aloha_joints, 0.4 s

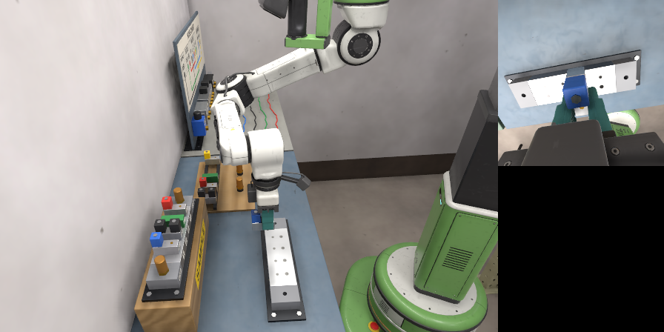R joints -22 70 -92 102 -110 93 -83, 436 421 1007, 0 0 -100, 44 -90 1, 21. Torso joints 561. Base. Camera 212 954 1576, 37 -74 -56, -91 -42 -5
[-0.375, 1.215, -1.606, 1.775, -1.928, 1.615, -1.449, 0.22, 0.561, 0.000, 0.000, 0.000]

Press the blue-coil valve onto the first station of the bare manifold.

[-0.616, 1.170, -1.569, 1.584, -1.974, 1.576, -1.391, 0.00, 0.562, 0.000, 0.000, 0.000]
